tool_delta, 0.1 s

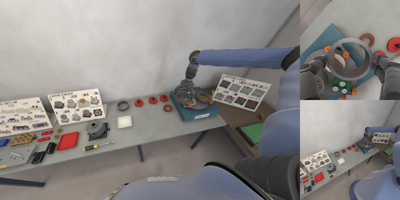R 306 646 669, 0 100 1, -85 -1 53, 119, tips 0 -72 177, 15 70 178, -15 70 178. Base. Head -12 46. Camera 857, 0 72 69, 100 0 0

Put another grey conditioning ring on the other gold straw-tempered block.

R465464495500500498485t500526501i500479501m500479501 E501500
